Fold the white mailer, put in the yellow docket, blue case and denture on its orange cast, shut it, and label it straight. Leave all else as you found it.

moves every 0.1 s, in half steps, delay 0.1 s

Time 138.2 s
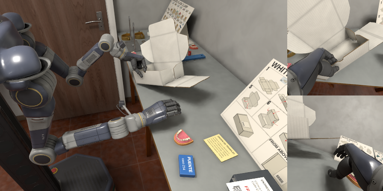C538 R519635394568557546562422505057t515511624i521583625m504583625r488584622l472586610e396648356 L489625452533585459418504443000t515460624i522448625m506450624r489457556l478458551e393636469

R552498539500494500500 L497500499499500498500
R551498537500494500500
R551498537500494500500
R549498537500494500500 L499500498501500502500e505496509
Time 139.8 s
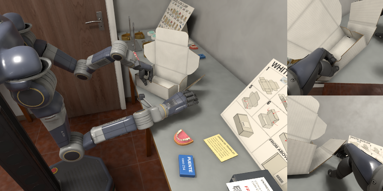C538 R538635408564557552562422510057t515511624i521583625m504583625r488584622l472586610e418649360 L495634444506600498417504445000t515460624i521447625m506450624r489457556l478458551e410623465

R490488510494494494500i500501500
R485484518488490491500 Lt502464480
R482482522487488489500i500501501
R482482522488490491500 L497512499
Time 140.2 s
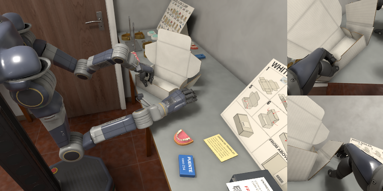C538 R537633410564557552559420516057t515511624i521584625m504583625r488584622l472586610e419649360 L495635444505600503417505445000t515460624i521447625m506450624r489457556l478458551e411622464

R489488513493494495500
hold
hold
Ri501500499
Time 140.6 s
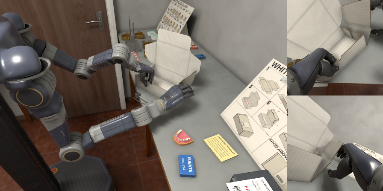C538 R534630412563557552554419523057t515511624i521583626m504583625r488584622l472586610e419649360 L495635444505600503417505445000t515460624i521447625m506450624r489457556l478458551e411622464

R498500501 Lt501464480
hold
R496494509495494499500i500499500
R489486525488484495500
R485480534483478491500m500499500r500499500l500499500
R482480538482476492500i500499500
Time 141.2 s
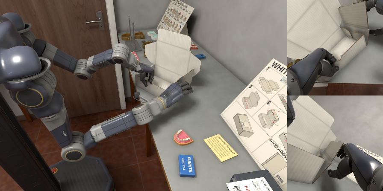C538 R532628417560559554548419534057t515511624i521583625m504583625r488583622l472586610e422649360 L495635444505600503417505445000t515460624i521447625m506450624r489457556l478458551e411622464

R485482534481476490500t500499500i500501500m500501500r500501500l500501500
R488486528478476490500
R489492520477476488500t500497500i499504500m500503500r500503500l500503500
R490496515477476488500 Lt500464480
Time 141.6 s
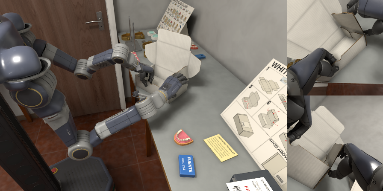C538 R530625423556563555536422552058t515510624i521583625m504584625r487584622l472587610e427648361 L495635444505600503417505445000t515460624i521447625m506450624r489457556l478458551e411622464

R491498512476478486500t500496500i500506500m500504500r500504500l500503499
R489498513476478486500i501506500
R490500515477478488500t500499500i502505500m500501500r500501500l500501500
R493504516481478490500l500502499
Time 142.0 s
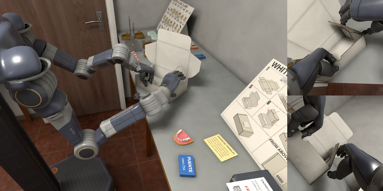C538 R528625425553567552516432571066t515506624i519588625m504588625r487588622l473588610e435646361 L495635444505600503417505445000t514460624i521447625m506450624r489457556l478458551e411622464

R495506512482480492500t500505500i502499500r500498500l500500499
R497508511480480493500t500509500i501496500m500498500l500499500
R495508512480480493500t501514500i501493500m500496500r500498500l500499500
R495508512482480492500t500498500i501497500m500498500
